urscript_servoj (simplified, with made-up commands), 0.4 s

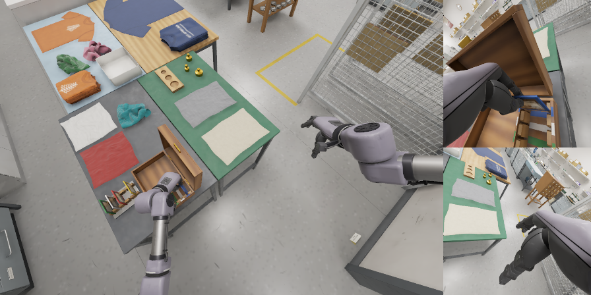R joints -40 128 129 19 -32 113, 482 -321 1237, 0 0 -100, 100 0 0, 96, tips 15 -12 123, 26 105 124, 5 106 125, -16 106 122, -40 102 103. L joints -13 -4 105 16 -55 -27, 406 197 939, 6 -7 -100, -93 36 -8, 0, tips 14 -39 124, 21 -50 126, 5 -45 63, -12 -43 56, -28 -40 50. Torso joints 681. Base. Camera 220 -2 1772, 41 -1 -91, -3 -100 0
right: servoj([-0.7068, 2.2401, 2.2441, 0.3250, -0.5604, 1.9737])
right: rq_move(0)
right: set_thumb([0.015, -0.012, 0.123])
right: set_index([0.026, 0.105, 0.124])
right: set_middle([0.005, 0.106, 0.125])
right: set_ring([-0.016, 0.106, 0.122])
right: set_little([-0.040, 0.102, 0.103])
left: servoj([-0.2252, -0.0712, 1.8387, 0.2758, -0.9641, -0.4756])
left: rq_move(255)
left: set_thumb([0.014, -0.039, 0.124])
left: set_index([0.021, -0.050, 0.126])
left: set_middle([0.005, -0.045, 0.063])
left: set_ring([-0.012, -0.043, 0.056])
left: set_little([-0.028, -0.040, 0.050])
set_torso([0.681])
set_base([0.000, 0.000, 0.0000])

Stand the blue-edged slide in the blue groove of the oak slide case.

right: servoj([-0.7065, 2.2394, 2.2444, 0.3257, -0.5608, 1.9725])
left: servoj([-0.2222, -0.0518, 1.7984, 0.3204, -0.9294, -0.5052])
left: set_thumb([0.021, -0.056, 0.117])
left: set_index([0.019, -0.034, 0.118])
left: set_little([-0.027, -0.040, 0.051])
set_base([0.000, 0.000, -0.0001])
